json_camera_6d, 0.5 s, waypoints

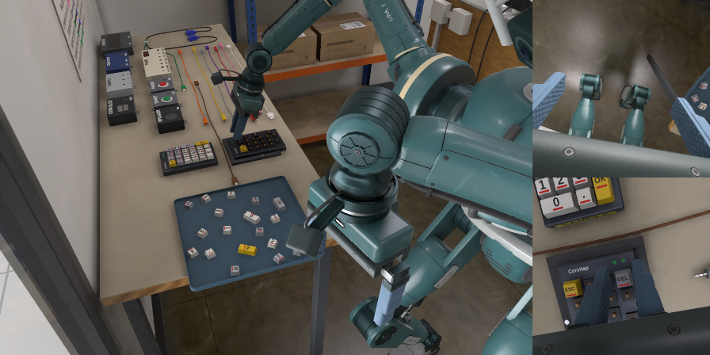R -81 -122 1126, -30 80 53, -29 -60 74, 23. L 98 118 506, 4 77 64, -53 -53 67, 110. Base. Camera 1465, -4 -77 -64
{"right": {"position": [-0.081, -0.122, 1.126], "rotation": [-0.909, -0.068, -0.410, -0.291, -0.601, 0.744], "gripper": 0.023}, "left": {"position": [0.098, 0.118, 0.506], "rotation": [-0.849, 0.362, -0.384, -0.527, -0.528, 0.666], "gripper": 0.110}, "base": [0.000, 0.000, 0.000]}

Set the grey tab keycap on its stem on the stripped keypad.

{"right": {"position": [-0.081, -0.129, 1.119], "rotation": [-0.905, -0.058, -0.422, -0.308, -0.597, 0.741], "gripper": 0.023}, "left": {"position": [0.098, 0.118, 0.506], "rotation": [-0.849, 0.362, -0.385, -0.527, -0.528, 0.666], "gripper": 0.110}, "base": [0.000, 0.000, 0.000]}
